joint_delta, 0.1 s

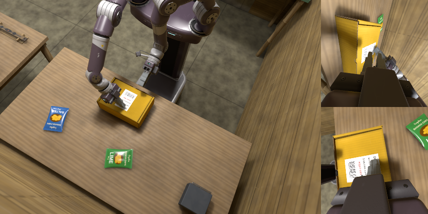R joints -8 68 14 53 -133 -51 65, 579 13 108, -1 57 -82, 100 1 0, 0. L joints -37 25 62 100 36 -70 95, 441 53 155, 90 1 -44, 44 0 90, 15. Torso joints 769. Base. Camera 912 326 1114, -39 -12 -91, -47 88 8

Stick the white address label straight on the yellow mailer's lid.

R500504499498498501502500 L600432515568406477495500 B500500500
